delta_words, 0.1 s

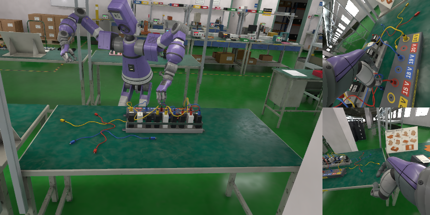R -576 425 1647, 63 77 -10, -19 3 -98, 9, tips 17 30 107, 18 64 108, 6 44 74, -10 40 66. L 47 572 1382, 14 98 -10, 55 0 83, 15, tips 15 -26 124, 15 -67 125, 6 -44 74, -10 -40 66. Base. Camera 692, 3 40 91, 100 -7 0

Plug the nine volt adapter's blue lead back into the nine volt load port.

R close 1t501500500i500500500m500500499r500500500 L right 0 close 7t500496500i500505500m500500500r500500501 B500500500
